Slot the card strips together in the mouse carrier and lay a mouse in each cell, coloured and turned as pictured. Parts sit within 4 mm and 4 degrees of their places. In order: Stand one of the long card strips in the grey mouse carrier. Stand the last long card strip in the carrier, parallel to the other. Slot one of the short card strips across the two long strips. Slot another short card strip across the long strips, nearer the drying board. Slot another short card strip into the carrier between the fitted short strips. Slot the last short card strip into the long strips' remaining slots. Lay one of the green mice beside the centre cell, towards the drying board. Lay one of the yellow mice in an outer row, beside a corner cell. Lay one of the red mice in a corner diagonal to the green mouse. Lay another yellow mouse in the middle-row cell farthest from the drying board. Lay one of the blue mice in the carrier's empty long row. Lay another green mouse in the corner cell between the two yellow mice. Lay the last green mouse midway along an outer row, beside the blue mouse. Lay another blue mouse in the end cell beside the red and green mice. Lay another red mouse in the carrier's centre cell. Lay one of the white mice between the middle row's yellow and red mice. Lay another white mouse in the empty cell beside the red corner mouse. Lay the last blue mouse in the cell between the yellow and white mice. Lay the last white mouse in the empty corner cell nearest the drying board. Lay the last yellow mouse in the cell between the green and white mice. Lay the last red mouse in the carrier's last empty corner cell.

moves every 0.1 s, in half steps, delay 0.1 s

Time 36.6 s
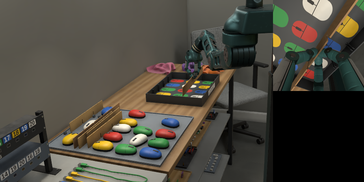C519 R574650745498600502592503460000t500490652i506504651m494503652e593611673

R499506496m521485482
R499506498m521485482
R500506500m521485482
R500508500499500503500i480487484m521485482
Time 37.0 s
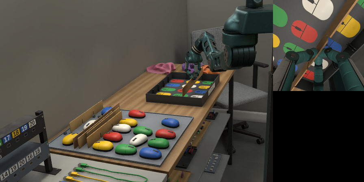C519 R574652744498600502592503460000t500490652i506504651m494503652e593613672

R501510502i480487484m521485482
R501514502498500501500i480487484m521484482
R501516502498500501500i480487484m521484482
R500510500498500501500t499523486i480487484m521484482
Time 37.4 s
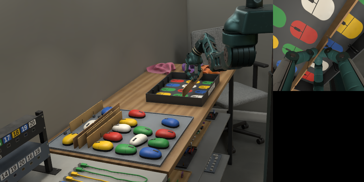C519 R574655745497600501592504460000t500490652i506504651m494503652e594612672

Rt499523486i480487485m521484483
Rt499523486i480487485m521484483
Rt499523486i480487485m520484483
R500502500t499523486i480487485m521484483
R500510500t499523486i480487485m521484483
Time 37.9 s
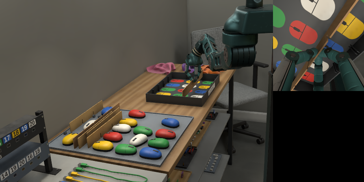C519 R574656745496600500592503460000t500490652i506504651m494503652e594612673

R500520500t499523486i480487485m520484483
R500524500t499523486i480487485m520484483
R500522500t499523486i480487485m520484483
R500518500t499523486i480487485m520484483
